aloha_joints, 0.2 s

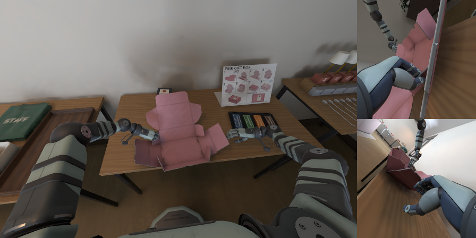R joints 68 60 59 50 -36 -73 -96, 478 -368 879, 14 49 -86, 23 83 51, 50, tips 12 8 104, 18 71 105, 3 70 105, -10 71 102. L joints 93 13 10 59 -50 -37 -101, 545 88 862, 25 -29 -92, 41 90 -17, 0, tips 14 -31 104, 17 -41 104, 5 -41 104, -10 -45 100. Torso joints 787. Base. Camera 131 -11 1517, 64 -7 -76, -11 -99 0
[1.619, 0.234, 0.182, 1.027, -0.870, -0.651, -1.767, 0.00, 0.014, -0.031, 0.104, 0.017, -0.041, 0.104, 0.005, -0.041, 0.104, -0.010, -0.045, 0.100, 1.187, 1.052, 1.030, 0.880, -0.628, -1.277, -1.675, 0.62, 0.012, 0.008, 0.104, 0.018, 0.071, 0.105, 0.003, 0.070, 0.105, -0.010, 0.071, 0.102, 0.787, 0.000, 0.000, 0.000]

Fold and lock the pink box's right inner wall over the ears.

[1.667, 0.220, 0.110, 1.144, -0.863, -0.498, -1.854, 0.00, 0.016, -0.059, 0.089, 0.016, -0.026, 0.095, 0.004, -0.032, 0.099, -0.010, -0.046, 0.101, 1.187, 1.050, 1.031, 0.878, -0.627, -1.278, -1.674, 0.63, 0.013, 0.008, 0.104, 0.018, 0.071, 0.105, 0.003, 0.070, 0.105, -0.010, 0.071, 0.102, 0.787, 0.000, 0.000, 0.000]
